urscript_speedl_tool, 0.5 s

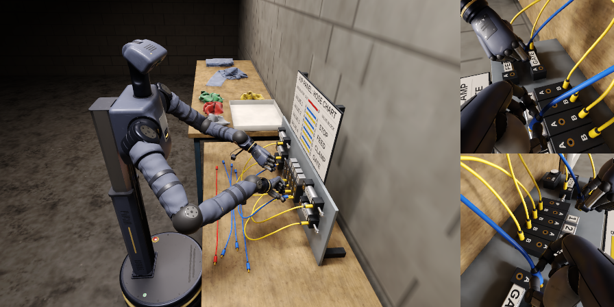R 256 791 877, 82 56 -14, 9 12 99, 3, tips 20 34 107, 18 58 108, 6 45 62, -10 44 56, -22 42 51. L 228 765 1069, 81 56 17, -20 0 98, 2, tips 17 -35 106, 19 -59 108, 7 -45 62, -10 -43 56, -22 -42 51. Base. Camera 989, 1 54 84, 100 -1 0

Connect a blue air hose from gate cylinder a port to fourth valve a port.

speedl(in_tool([0.027, 0.023, 0.075, -0.32, 0.29, -0.03]), a=5) # right
rq_move(255) # right
set_thumb([-0.003, -0.006, 0.004]) # right
set_index([-0.003, 0.005, 0.004]) # right
set_middle([0.000, 0.000, 0.000]) # right
set_ring([0.000, 0.000, 0.000]) # right
set_little([0.000, 0.000, 0.000]) # right
speedl(in_tool([0.017, -0.022, 0.065, 0.17, 0.18, 0.14]), a=5) # left
rq_move(254) # left
set_thumb([-0.002, 0.024, 0.018]) # left
set_index([-0.005, -0.020, 0.017]) # left
set_middle([0.000, -0.002, -0.004]) # left
set_ring([0.000, -0.001, -0.004]) # left
set_little([-0.001, -0.002, -0.002]) # left
set_base([0.000, 0.000, 0.000])
